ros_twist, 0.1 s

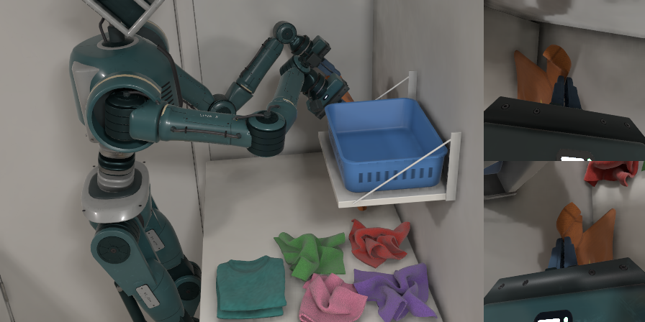R 609 -24 1081, 72 -4 -69, -69 3 -72, 3. L 626 300 1076, 71 -3 -70, 70 -4 71, 4. Base. Camera 238 -1603 1845, 4 88 -48, 99 -8 -8

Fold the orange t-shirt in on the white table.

right_twist: {linear: {x: -0.118, y: 0.000, z: -0.082}, angular: {x: 0.00, y: 0.21, z: 0.00}}
right_gripper: {position: 0.000}
left_twist: {linear: {x: -0.117, y: 0.002, z: -0.075}, angular: {x: 0.01, y: 0.17, z: 0.01}}
left_gripper: {position: 0.006}
cmd_vel: {linear: {x: 0.000, y: 0.000}, angular: {z: 0.00}}
